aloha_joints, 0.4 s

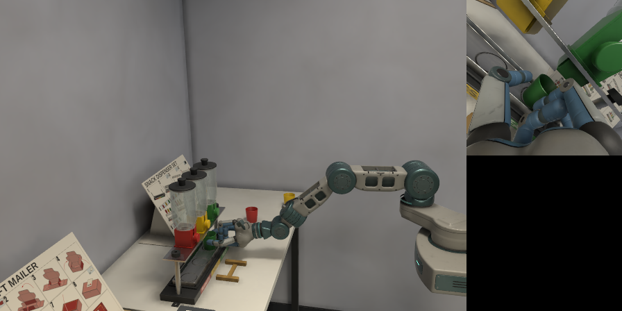R joints 50 -60 80 60 6 -39 94, 893 -22 76, 98 10 -19, 10 -99 0, 64, tips 0 -43 157, -11 0 122, 0 40 159, 24 0 96. Torso joints 581. Base. Camera 365 1473 851, 27 -92 -28, -96 -27 -4
[0.864, -1.047, 1.402, 1.039, 0.105, -0.675, 1.648, 0.40, 0.000, -0.043, 0.157, -0.011, 0.000, 0.122, 0.000, 0.040, 0.159, 0.024, 0.000, 0.096, 0.581, 0.000, 0.000, 0.000]

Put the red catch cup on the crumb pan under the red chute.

[0.864, -1.046, 1.402, 1.039, 0.104, -0.675, 1.647, 0.45, 0.000, -0.047, 0.157, -0.014, 0.000, 0.117, 0.000, 0.044, 0.158, 0.024, 0.000, 0.099, 0.581, 0.000, 0.000, 0.000]
